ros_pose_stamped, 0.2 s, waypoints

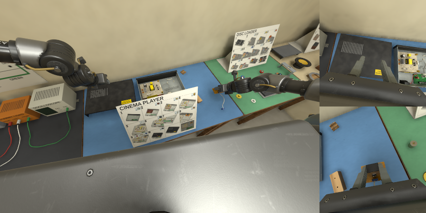R 529 -521 76, 57 1 -82, 3 -100 0, 33. L 571 239 235, 57 0 -82, 0 -100 0, 46. Base. Camera 114 -11 701, 47 -8 -88, -17 -99 0
right_pose: {position: {x: 0.5290, y: -0.5205, z: 0.0764}, orientation: {x: -0.954, y: -0.013, z: -0.300, w: 0.003}}
right_gripper: {position: 0.0328}
left_pose: {position: {x: 0.5709, y: 0.2395, z: 0.2347}, orientation: {x: 0.954, y: 0.000, z: 0.300, w: 0.000}}
left_gripper: {position: 0.0458}
base: {forward: 0.0000, left: 0.0000, turn_left: 0.000}

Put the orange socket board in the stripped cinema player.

right_pose: {position: {x: 0.5297, y: -0.5177, z: 0.1211}, orientation: {x: -0.954, y: -0.014, z: -0.298, w: 0.002}}
right_gripper: {position: 0.0004}
left_pose: {position: {x: 0.5708, y: 0.2397, z: 0.2347}, orientation: {x: 0.954, y: 0.000, z: 0.300, w: 0.000}}
